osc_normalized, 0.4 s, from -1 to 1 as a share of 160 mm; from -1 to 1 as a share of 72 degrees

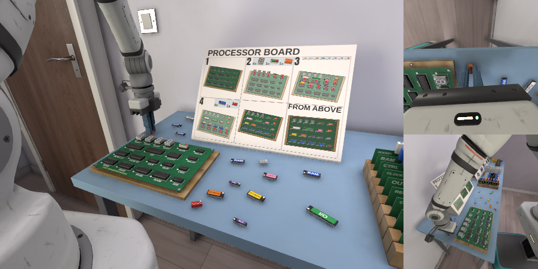R 620 104 20, 0 -1 -100, 98 -19 0, 9. Base. Camera -12 -221 324, 88 20 -44, 19 -98 -6

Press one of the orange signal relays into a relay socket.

[-0.064, -0.108, 0.196, 0.000, 0.000, 0.000, 1.00, 0.000, 0.000, 0.000]
